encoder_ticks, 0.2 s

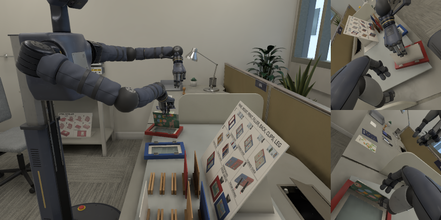R joints 62 -6 -87 73 58 -38 4, 454 273 134, 7 20 -98, 21 95 21, 16, tips 15 31 124, 24 62 126, 6 62 125, -10 41 60, -21 39 53. L joints 72 71 -68 72 119 -87 -80, 503 445 266, 0 0 -100, -16 99 0, 32, tips 15 -23 124, 24 -70 125, 7 -71 126, -10 -40 66, -21 -39 59. Torso joints 727. Base. Camera 600 -990 541, -11 95 -29, 99 11 -1
2756,1979,1056,2883,2706,1612,2092,16,15,31,124,24,62,126,6,62,125,-10,41,60,-21,39,53,2868,2855,1277,2870,3407,1058,1132,32,15,-23,124,24,-70,125,7,-71,126,-10,-40,66,-21,-39,59,727,0,0,2048

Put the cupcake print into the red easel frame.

2738,2029,1050,2933,2697,1617,2093,24,15,25,124,24,68,126,6,68,125,-10,41,62,-22,39,57,2868,2855,1277,2871,3407,1058,1133,32,15,-23,124,24,-70,125,7,-71,126,-10,-40,66,-21,-39,59,727,0,0,2048
